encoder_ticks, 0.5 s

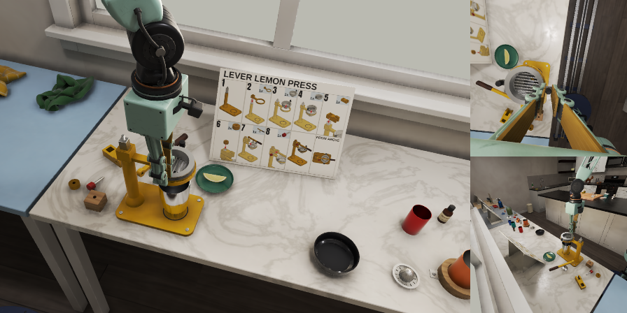R joints 56 34 122 1 25 34, 383 -523 244, 0 2 -100, -100 2 0, 14. Torso joints 255. Base. Camera -138 -768 879, 70 11 -71, 23 -97 8
2689,2440,3431,2063,2334,2432,14,255,0,0,2048

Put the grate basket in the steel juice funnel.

2688,2448,3438,2065,2311,2431,0,255,0,0,2048
